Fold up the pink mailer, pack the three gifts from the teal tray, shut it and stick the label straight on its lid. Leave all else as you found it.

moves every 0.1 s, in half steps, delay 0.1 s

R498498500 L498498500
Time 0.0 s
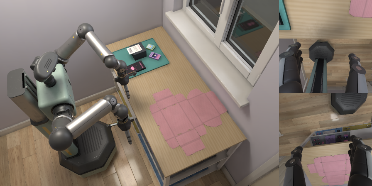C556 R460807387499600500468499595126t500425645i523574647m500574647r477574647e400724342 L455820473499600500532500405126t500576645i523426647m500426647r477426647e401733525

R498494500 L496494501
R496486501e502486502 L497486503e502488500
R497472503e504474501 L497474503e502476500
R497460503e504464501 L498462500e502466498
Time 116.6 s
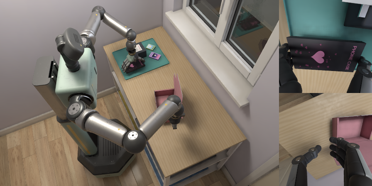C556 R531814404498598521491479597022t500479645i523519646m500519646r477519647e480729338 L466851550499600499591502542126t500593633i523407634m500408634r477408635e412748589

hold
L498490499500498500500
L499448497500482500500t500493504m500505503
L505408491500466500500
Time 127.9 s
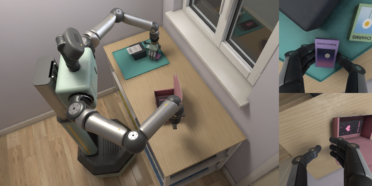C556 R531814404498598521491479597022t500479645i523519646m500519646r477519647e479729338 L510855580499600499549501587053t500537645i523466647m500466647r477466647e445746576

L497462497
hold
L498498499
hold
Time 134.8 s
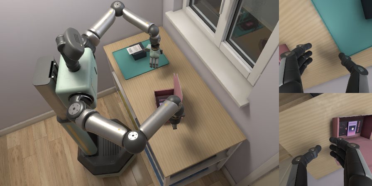C556 R531814404498598521491479597022t500479645i523519646m500519646r477519647e479729338 L510829541499600498525502597074t500547645i523455647m500455647r477455647e448729572

L485498631500516500500
L484498628500514500500
L483500630502514501500
L484502628503516499500
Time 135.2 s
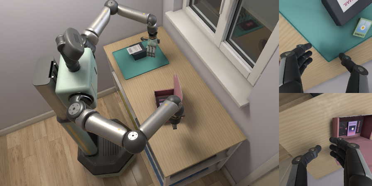C556 R531814404498598521491479597022t500479645i523519646m500519646r477519647e479729338 L506829569499600498536502593074t500547645i523455647m500455647r477455647e438731579

L485508626503516499500
L485514626502516501500
L486516616502514501500e524526492
L492510571503508499500e517526495
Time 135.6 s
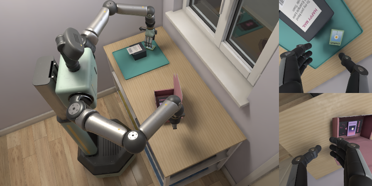C556 R531814404498598521491479597022t500479645i523519646m500519646r477519647e479729338 L503831598499600498547502588074t500547645i523455647m500455647r477455647e436734580

Le510514497
hold
L498494495
hold
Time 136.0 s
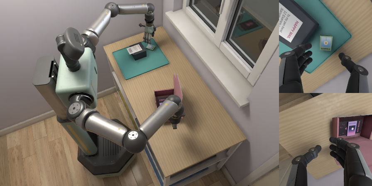C556 R531814404498598521491479597022t500479645i523519646m500519646r477519647e479729338 L502833607499600499550501587074t500547645i523455647m500455647r477455647e437737580

hold
L499498497
L499498496
hold
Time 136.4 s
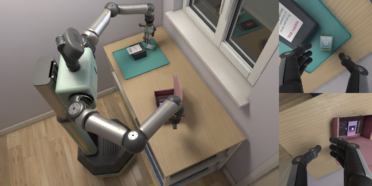C556 R531814404498598521491479597022t500479645i523519646m500519646r477519647e479729338 L502833607499600499550501587074t500547645i523455647m500455647r477455647e437737580

hold
hold
L503532492
L508564490
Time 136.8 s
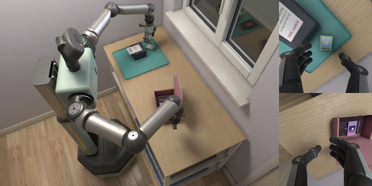C556 R531814404498598521491479597022t500479645i523519646m500519646r477519647e479729338 L502833607499600499550501587074t500547645i523455647m500455647r477455647e437737580

L507574492
L506564494
L501558496
L499550496t500498500i500502500m500501500r500502500
